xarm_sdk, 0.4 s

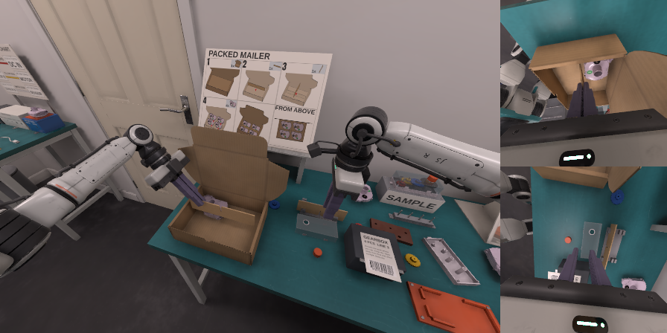R 469 -219 146, -1 0 -100, 95 -30 -1, 26. L 532 168 103, -19 -56 -81, 95 -31 0, 2. Base. Head 0 39. Camera 155 0 563, 77 1 -64, 1 -100 0
right.set_servo_cartesian([468.9, -219.5, 146.4, -179.4, -0.1, 72.6])
right.set_gripper_position(174)
left.set_servo_cartesian([532.5, 167.5, 103.3, -179.7, 36.1, 72.0])
left.set_gripper_position(12)
base.move(0.0, 0.0, 0.0)
head.move(0.4, 39.5)

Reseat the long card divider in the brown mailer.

right.set_servo_cartesian([530.9, -275.5, 124.2, -179.9, -0.1, 72.6])
left.set_servo_cartesian([531.8, 167.9, 63.0, -179.8, 36.0, 72.1])
left.set_gripper_position(2)
base.move(0.0, 0.1, 0.0)
